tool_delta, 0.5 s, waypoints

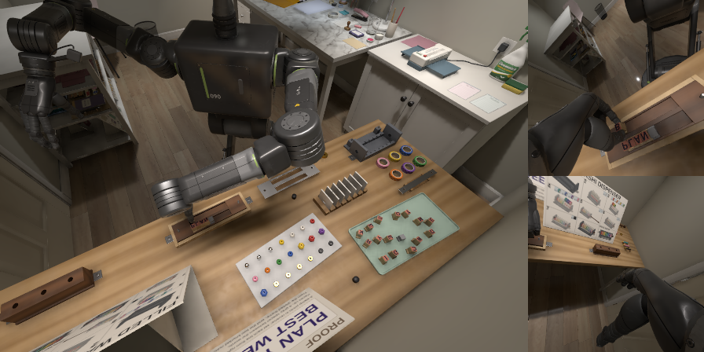R -548 454 493, 0 100 0, -15 0 -99, 96, tips 15 -12 123, 21 106 124, 4 106 125, -13 107 122, -28 104 102. L -226 647 326, 8 98 -15, 54 -17 -83, 3, tips 16 -33 124, 16 -58 125, 7 -45 63, -10 -42 56, -22 -41 51. Base. Camera 694, 0 81 59, 100 0 0

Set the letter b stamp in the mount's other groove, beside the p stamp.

R500500500t500500500i500500500r500500500 L498498506500500500497t502489497i501510496m500500500r500500500l500500501 B500500500
